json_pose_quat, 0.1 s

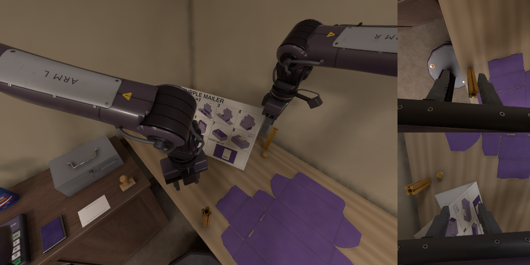R 549 -229 268, 0 0 -100, -79 62 0, 48. L 337 51 218, -1 0 -100, 42 -91 0, 48. Base. Head 3 46. Camera 138 5 642, 69 4 -72, 5 -100 0
{"right": {"position": [0.549, -0.229, 0.268], "rotation": [0.000, -0.437, 0.900, 0.000], "gripper": 0.048}, "left": {"position": [0.337, 0.051, 0.218], "rotation": [0.000, 0.976, 0.217, -0.004], "gripper": 0.048}, "base": [0.000, 0.000, 0.000], "head": [0.052, 0.797]}

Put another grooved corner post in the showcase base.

{"right": {"position": [0.566, -0.247, 0.256], "rotation": [0.001, -0.437, 0.900, 0.001]}, "left": {"position": [0.321, 0.033, 0.213], "rotation": [-0.001, 0.976, 0.217, -0.004]}, "head": [0.054, 0.797]}
